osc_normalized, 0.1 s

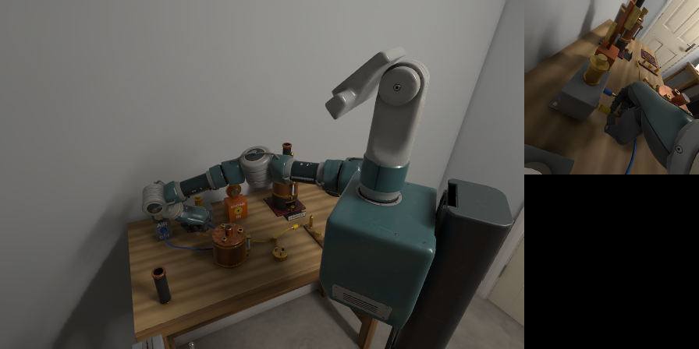R 598 -74 38, 6 -14 -99, -62 -78 7, 0, tips 17 37 107, 19 57 109, 6 43 74, -10 40 66, -22 39 60. Base. Camera 19 494 701, 43 -76 -49, -87 -50 0

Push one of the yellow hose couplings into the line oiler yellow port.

[0.017, -0.009, 0.001, 0.000, 0.000, 0.000, 1.00, 0.006, 0.066, -0.044, 0.012, -0.057, -0.050, 0.000, 0.000, -0.012, 0.000, 0.000, -0.006, 0.000, 0.000, -0.012, -0.002, 0.001, 0.001]
